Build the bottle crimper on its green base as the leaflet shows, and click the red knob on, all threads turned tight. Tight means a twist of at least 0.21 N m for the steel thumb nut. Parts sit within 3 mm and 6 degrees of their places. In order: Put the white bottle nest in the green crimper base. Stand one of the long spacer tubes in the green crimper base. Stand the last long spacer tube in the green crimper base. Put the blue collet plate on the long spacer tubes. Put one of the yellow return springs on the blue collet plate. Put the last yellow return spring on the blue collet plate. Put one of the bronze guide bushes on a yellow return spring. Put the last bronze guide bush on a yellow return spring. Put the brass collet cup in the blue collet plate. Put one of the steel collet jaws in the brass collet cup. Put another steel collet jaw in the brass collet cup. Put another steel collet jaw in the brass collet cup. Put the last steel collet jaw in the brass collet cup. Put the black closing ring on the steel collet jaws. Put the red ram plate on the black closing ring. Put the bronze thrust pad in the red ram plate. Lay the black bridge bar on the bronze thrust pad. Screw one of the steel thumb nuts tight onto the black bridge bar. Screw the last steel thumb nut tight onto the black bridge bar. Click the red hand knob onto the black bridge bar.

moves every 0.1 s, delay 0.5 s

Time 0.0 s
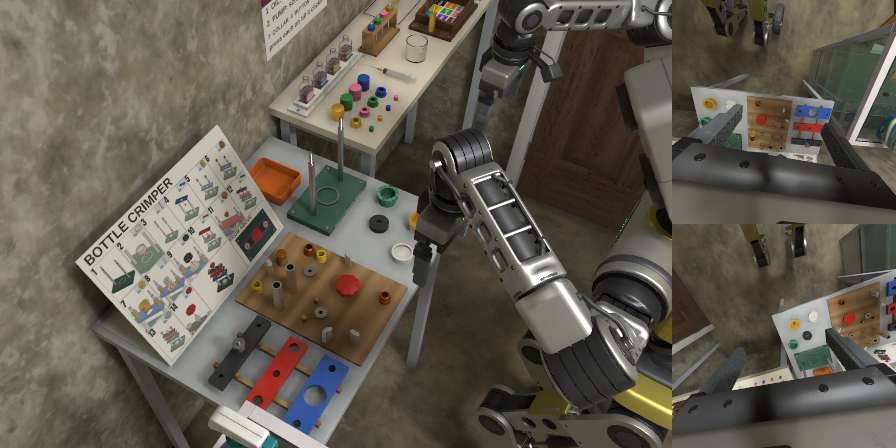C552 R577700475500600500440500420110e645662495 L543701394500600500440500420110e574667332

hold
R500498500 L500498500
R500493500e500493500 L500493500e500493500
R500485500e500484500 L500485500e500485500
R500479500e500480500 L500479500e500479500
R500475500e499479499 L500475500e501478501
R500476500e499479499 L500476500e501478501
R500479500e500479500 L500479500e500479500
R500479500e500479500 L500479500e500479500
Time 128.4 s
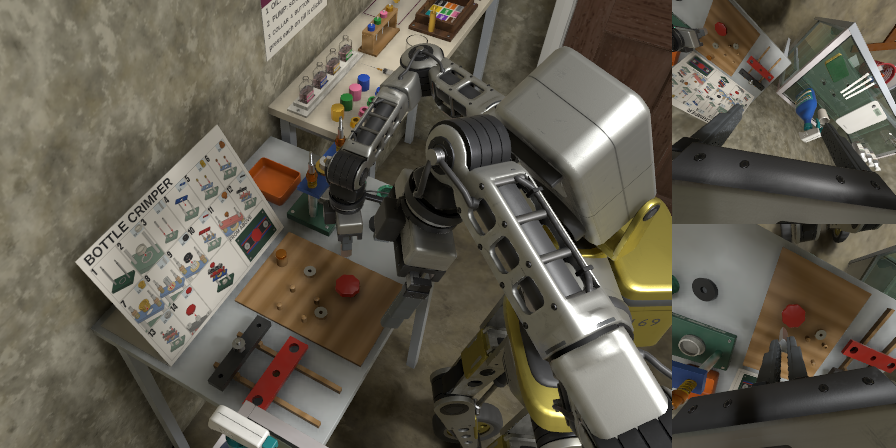C552 R508761449500600500517500401010e547698506 L517658355471596500503501400110e564628293

R494490554500476500500
R494492549500480500500
R495493542501484500500
R496495531501489501500
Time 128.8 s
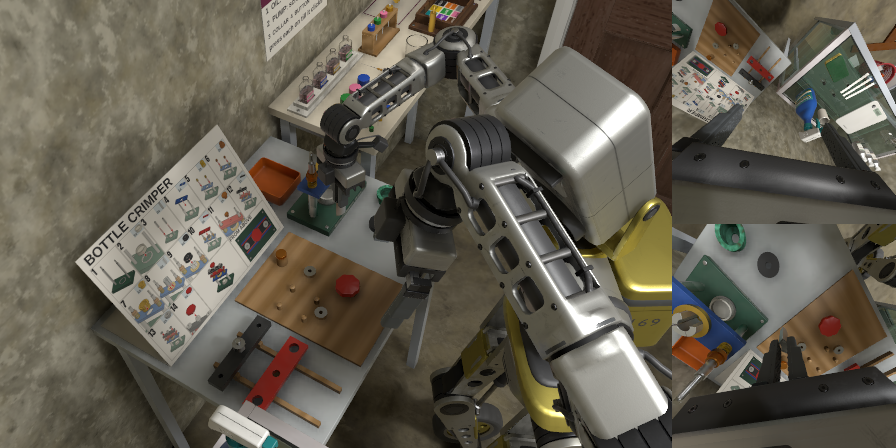C552 R505756473500600500558500419010e563692513 L517658355471596500503501400110e564628293

R498496521501493501500
R499498511
R500500504500499500500
R500500500
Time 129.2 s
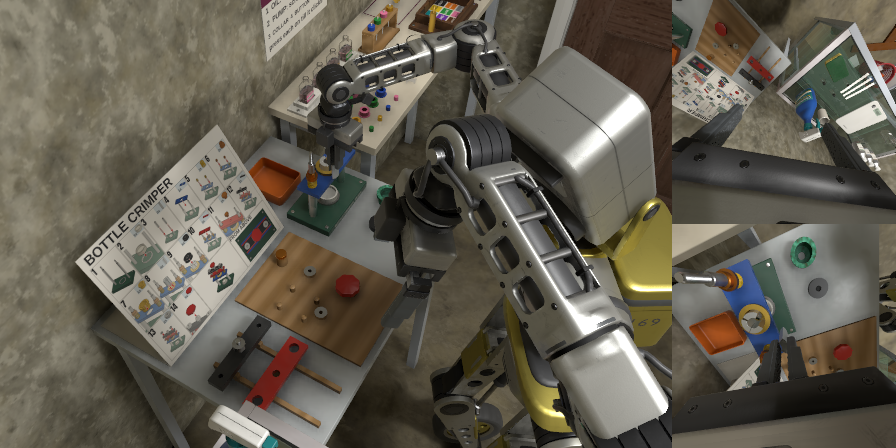C552 R502752494500600499580500440010e571690515 L517658355471596500503501400110e564628293

hold
R500500499
R504500497
R508500495
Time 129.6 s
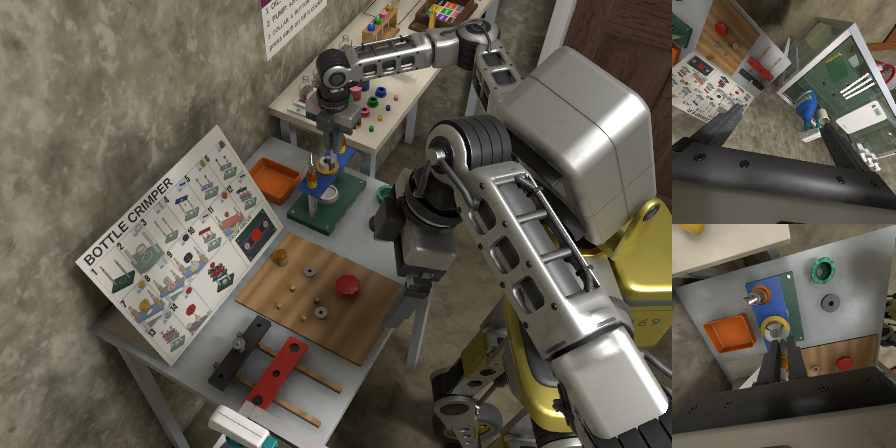C552 R501750504499600500586501450010e573690516 L517658355471596500503501400110e564628293

R510500494
R509500494500500499500
R506500497
R502500499
hold
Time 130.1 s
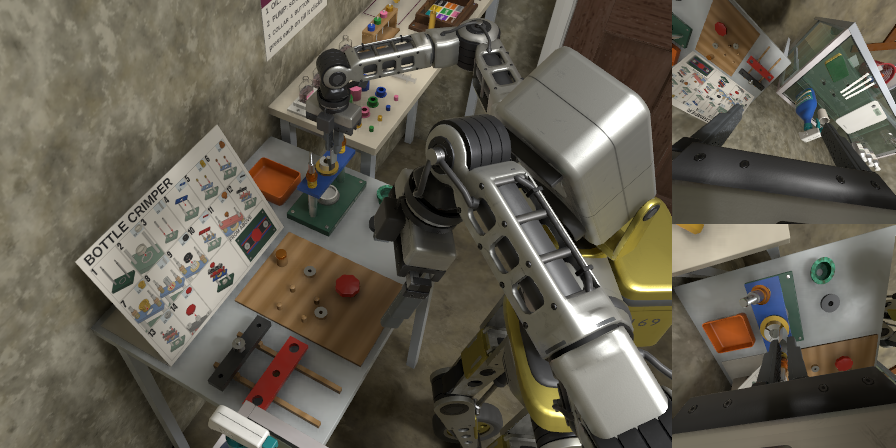C552 R502750504499600500587501450010e573690516 L517658355471596500503501400110e564628293

hold
R498503502500499500500
R496505504500497500500
R495506505500496500500
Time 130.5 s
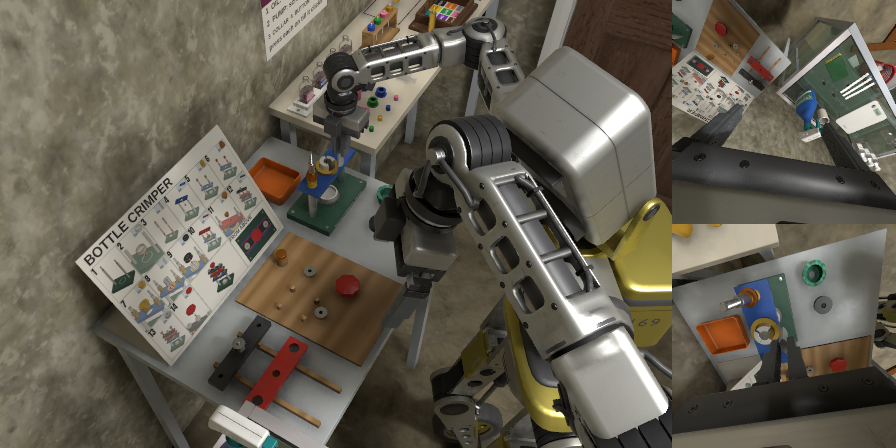C552 R505750502500600500587500450010e576689516 L517658355471596500503501400110e564628293

R495506505500497500500
R497507503500498500500
R499508501
R499505501
R498501501
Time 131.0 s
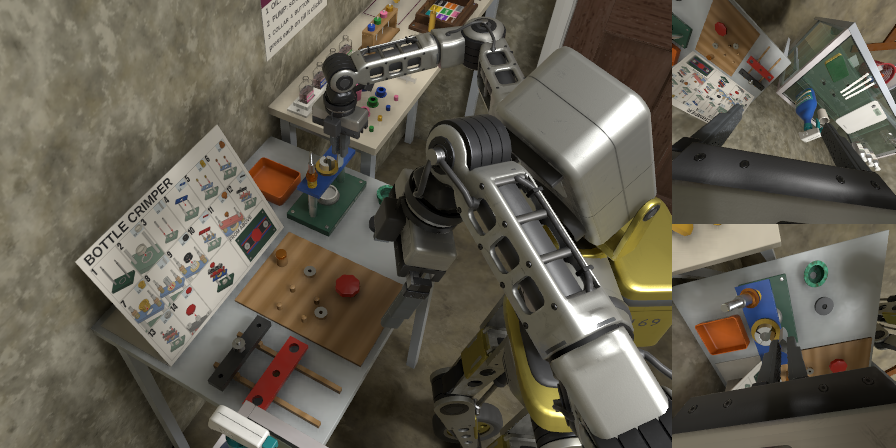C552 R505751502500600500588500452010e575689516 L517658355471596500503501400110e564628293

R497500501
R497500501
R497500502
R498499502
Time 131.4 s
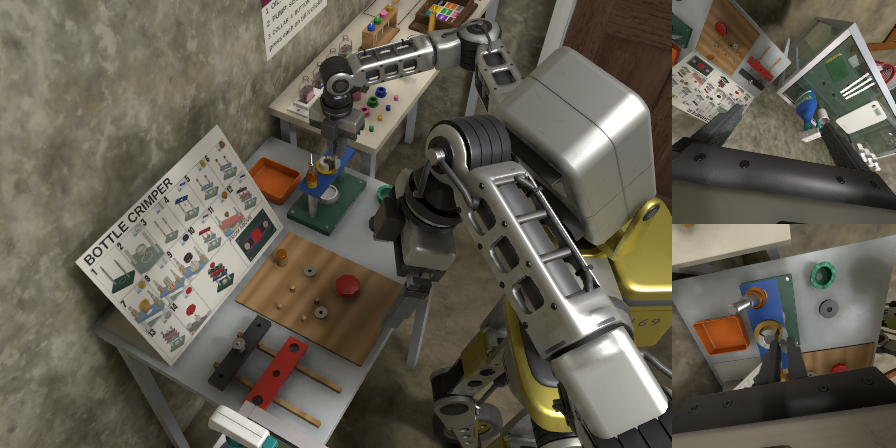C552 R503754504500600500589500455010e574690516 L517658355471596500503501400110e564628293

R498499501
R497500501500501501500
R498500501500506500500
R500500501500510500500
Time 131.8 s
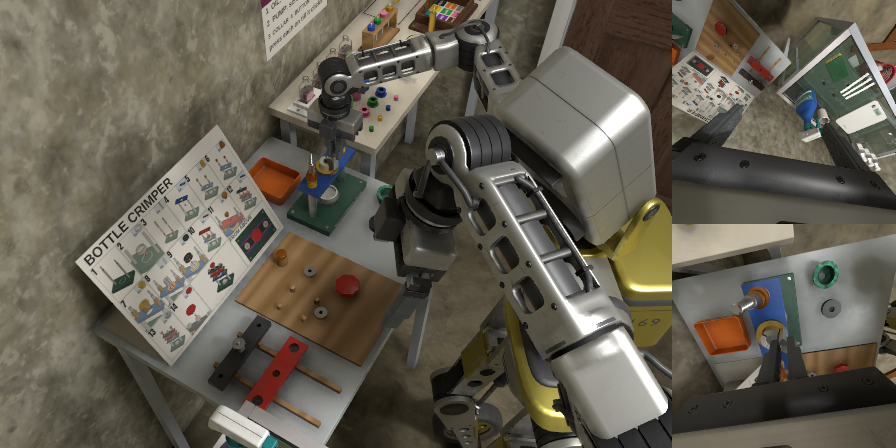C552 R502755504500600500589500455010e573690516 L517658355471596500503501400110e564628293

R501500500500505500500
hold
R500500499500507500500
R499500499500517500500
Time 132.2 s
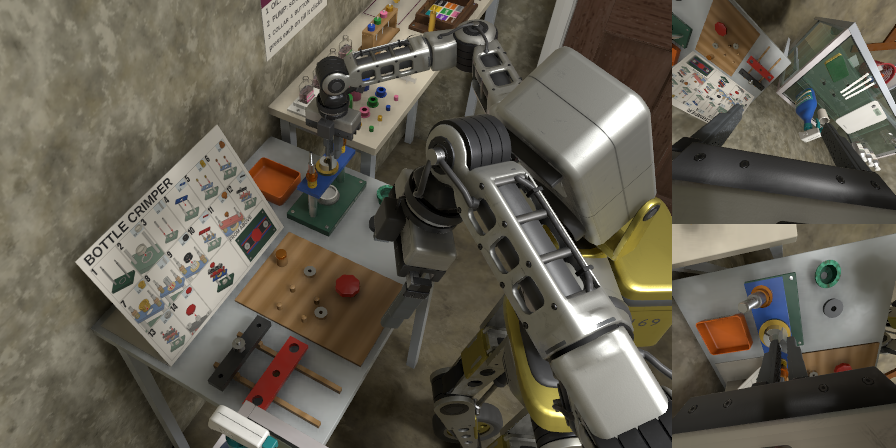C552 R501755505500600500589500454010e572690516 L517658355471596500503501400110e564628293

R498500498500521500500
R498499498500520500500
R500499498500513500500
R502500498
